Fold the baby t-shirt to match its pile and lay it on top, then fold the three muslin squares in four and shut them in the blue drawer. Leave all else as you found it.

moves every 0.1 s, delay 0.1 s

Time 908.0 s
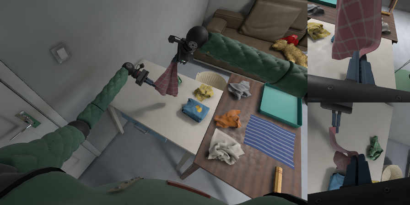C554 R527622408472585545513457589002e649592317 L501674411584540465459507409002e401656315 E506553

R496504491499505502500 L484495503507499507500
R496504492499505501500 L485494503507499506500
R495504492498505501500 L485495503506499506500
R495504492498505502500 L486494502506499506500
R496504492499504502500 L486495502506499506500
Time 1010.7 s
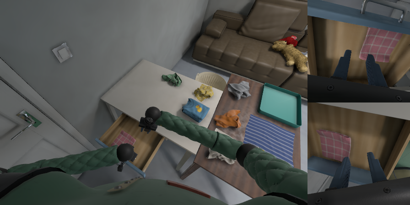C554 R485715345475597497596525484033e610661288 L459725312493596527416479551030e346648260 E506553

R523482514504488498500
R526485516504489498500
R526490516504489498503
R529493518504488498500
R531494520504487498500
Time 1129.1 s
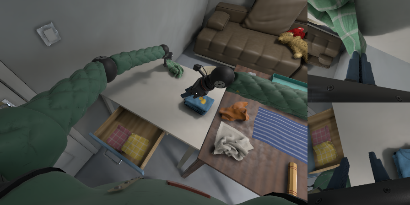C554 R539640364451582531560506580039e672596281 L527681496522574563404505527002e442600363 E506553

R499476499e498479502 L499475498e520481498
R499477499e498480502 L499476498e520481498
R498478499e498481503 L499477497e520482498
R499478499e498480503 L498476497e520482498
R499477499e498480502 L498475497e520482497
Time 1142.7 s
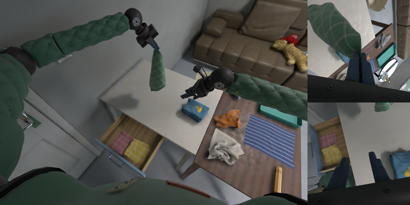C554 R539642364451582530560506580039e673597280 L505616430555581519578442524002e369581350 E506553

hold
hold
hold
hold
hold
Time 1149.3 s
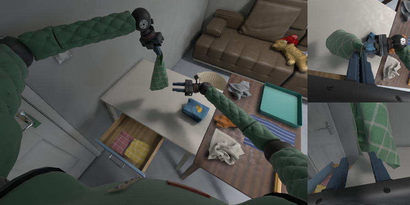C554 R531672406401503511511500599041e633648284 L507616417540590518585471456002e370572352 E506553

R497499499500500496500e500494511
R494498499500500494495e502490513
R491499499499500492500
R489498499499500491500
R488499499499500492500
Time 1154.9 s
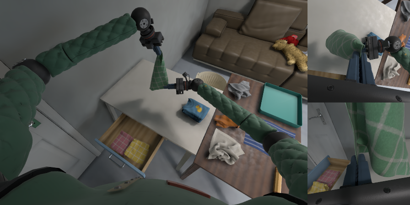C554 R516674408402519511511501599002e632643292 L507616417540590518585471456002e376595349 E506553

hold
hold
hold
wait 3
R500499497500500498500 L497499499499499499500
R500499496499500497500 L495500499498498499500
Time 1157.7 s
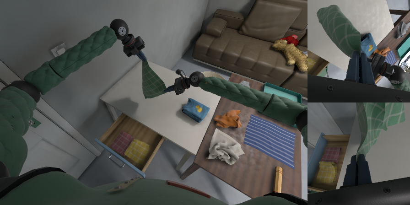C554 R517671395422562513524510597002e651612303 L485627418551585509585448509002e362608334 E506553

R499493492497503491500 L487508498493492497500
R499494492497503491500 L488508498493492497500
R499493492498503491500 L488510498493492497500
R499493492498503491500 L488510498493492497500
R498493492497503492500 L488509498493492497500
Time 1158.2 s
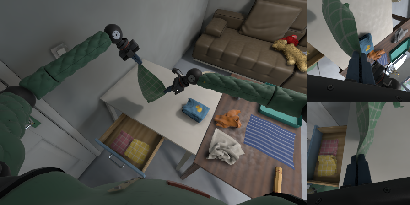C554 R517668391435575514532509594002e652602309 L478633418555583505578446531002e357611328 E506553

R498493492497503492500 L488509497492492497500
R497493492498503491500 L489509497492492497500
R497492493498503491500 L490509497493492497500
R498493493498503491500 L490510497493493497500
R498492493499503492500e490489515 L490509497493493498500
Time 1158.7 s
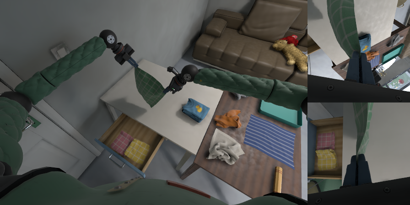C554 R515665388449585514538508592002e649597315 L472639417560580502569447549002e354614322 E506553

R498493493499504492500e490491514 L491509497493493498500
R498493493499504492500e489492514 L491509497492493498500
R498493493498503492500e488495513 L492509497493493498500
R498492495499503493500e488494513 L492508497493493498500
R498493495499503493500 L493509496493494498500
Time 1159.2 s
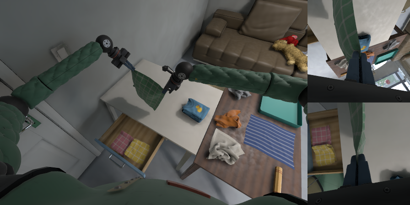C554 R514662385461591515544504590002e646593319 L467644416562578499561452563002e352615319 E506553

R498494494499503493500 L493508497494494498500
R498493494499503493500 L493507497494494499500
R498493495500503493500 L494507497494495499500
R498493495500503494500 L495507497494495498500
R498494496499503494500 L495507497494495498500
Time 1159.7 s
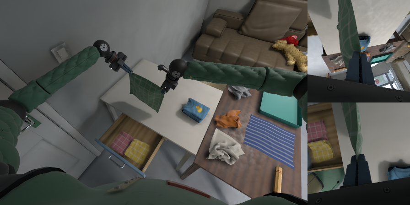C554 R513659383474595515549499587002e642589325 L463649415565576497552458574002e351617316 E506553

R498494496499502495500 L495506496495496499500
R498494496500502495500 L496506497495496499500
R498495496500502495500 L496506497496496499500
R498495497500502496500 L497504497496496500500
R499495497500502497500 L498503497496497500500
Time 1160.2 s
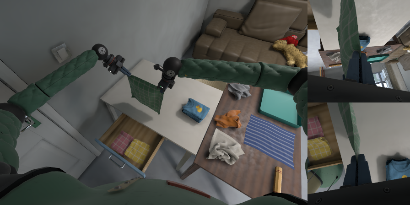C554 R511657381485598515553495585002e637586330 L460654414568574495544465583002e349619313 E506553

R500495497500502497500 L499502497497498499500
L500501498
hold
hold
hold
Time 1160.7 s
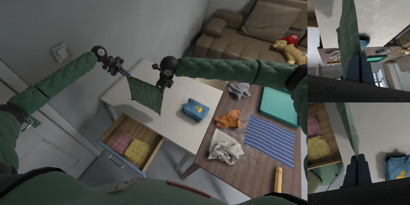C554 R511656381489598515555493584002e636586331 L459656414568573494542468585002e349619312 E506553

hold
hold
L502498498
R501499498
hold
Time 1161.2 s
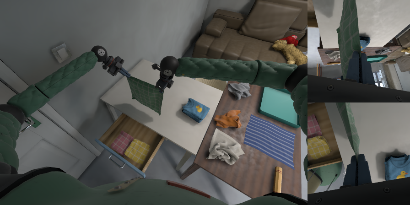C554 R511656381489598515555493584002e635586331 L459656414568573494542468585002e349619312 E506553

hold
hold
hold
hold
R501500498 L501499498
R502502496 L502500496500501501500
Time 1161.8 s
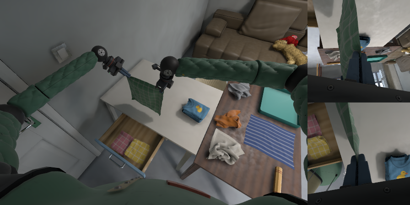C554 R511656381489598515554493584002e635586331 L460656414568573494542468585002e349620312 E506553

R503505494 L502501494500502501500
R504508492 L503502493500503501500
R504510491499500500500 L503503492500504501500
R504511491 L504504491500504501500
R504512492 L503505492501504501500
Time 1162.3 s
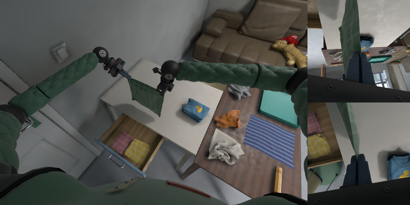C554 R512660378488598514554494584002e636588330 L461657411567574491546469583002e350620313 E506553

R504512492 L502505493501504501500
R503511493500500501500 L502505494500503501500
R503509495499500501500 L502505495
R503508499 L503505499500501500500
R503507502 L504505502
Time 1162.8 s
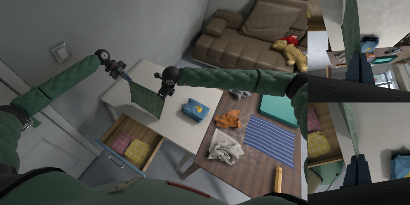C554 R513666375488598513554496584002e638591327 L461661408565575488551469580002e350621312 E506553

R505506506499500501500 L505505506
R507505508 L506505509
R508505509499500501500 L508505510
R507505509499500501500e498500502 L509505510
R508505510498500501500 L509505511
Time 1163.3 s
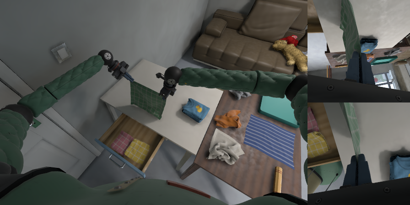C554 R516671380486598511554498584002e638593326 L464665413565575487551469580002e356623316 E506553

R508505511498500501500 L509505511
R508505511498500502500 L508504512501500501500
R509504512 L509504512
R510504512498500501500 L511505513502499500500
R510505512498500501500 L510505513
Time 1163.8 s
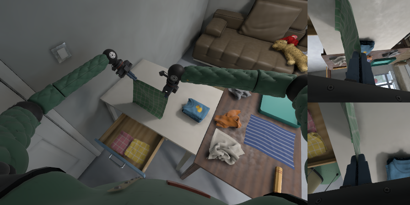C554 R520673386484598508554502584002e639593326 L469668420565575488551469580002e361625320 E506553

R509506512498499502500 L510505513
R509507512 L510506513501500501500
R510508513498500501500 L510508513
R510509513498500501500 L510509514502499501500
R511512514498500502500 L510512515
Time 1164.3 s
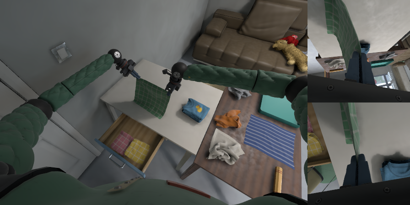C554 R524678393482598504553507584002e639594325 L473672427565575489551467580002e369627325 E506553

R511514514 L512514515
R510514514499500501500 L511514515501500501500
R509514513498500501500 L511514514502499501500e526501516
R509513512498500501500 L509513513502499501500
R508511510499500501500 L508511511
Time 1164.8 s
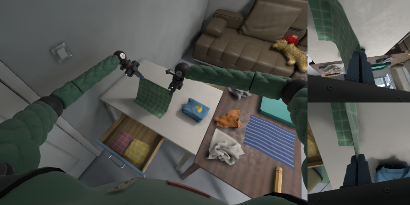C554 R530687402479598500553511584002e636598325 L479682436564576492550466579002e379629331 E506553

R506508507 L506507507501500501500
R504505504 L504505504
hold
R501499499 L500499500
R501498499499500500500 L500498499
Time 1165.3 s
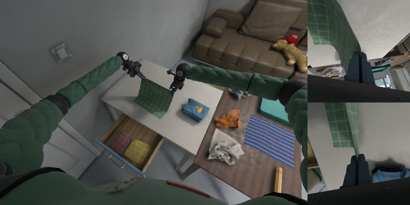C554 R531690404479598500553512584002e635599325 L481685439564577492551466579002e383629332 E506553

R501499499
R500499499
hold
hold
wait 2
R501500500500501501500 L501500501
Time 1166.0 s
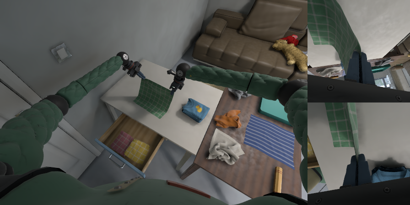C554 R531690404479598499552513584002e635599325 L481685439564577493551466579002e383629332 E506553

R502503502 L503502504501501500500
R504507505500502500500 L506505507502502500500
R505509508500503500500 L507509510502502500500
R506512510500504500500 L509512513502502499500
R506514511500504500500 L509513514503502499500
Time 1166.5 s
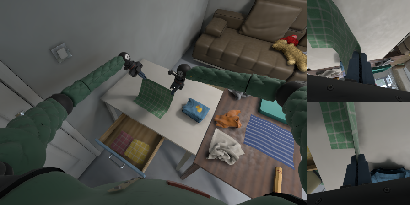C554 R533694407478598499555513582002e634601325 L483688443564577492553464577002e388630335 E506553

R507515511500503500500 L510514515503502500500
R507515511500503501500 L509514515503502500500
R507514510 L510513514503502500500
R506513509500502500500 L509513513503501500500
R506512509 L508513511
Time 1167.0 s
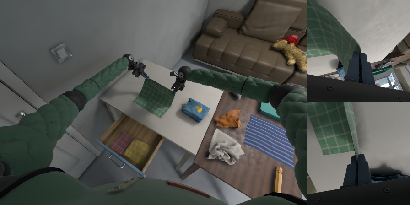C554 R536702413477597500559514579002e631605325 L488697451564576493555460573002e400630339 E506553

R505513509 L507514510502500500500
R505513508500500500500 L506514510502499500500
R506514508 L507514511502499500500
R506514508499500501500 L507514511503499500500
R505513508 L507513509
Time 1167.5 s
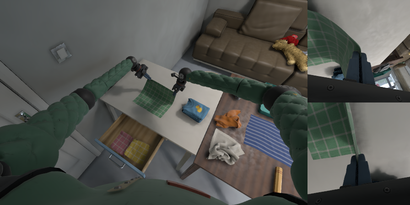C554 R540711419477597499560515579002e625609326 L492706459565576497555457572002e414630344 E506553

R505511507 L506513507502499500500
R504510506 L505510506502499500500
R503507504 L503507503502499500500
R501504501 L501503501
L500500500
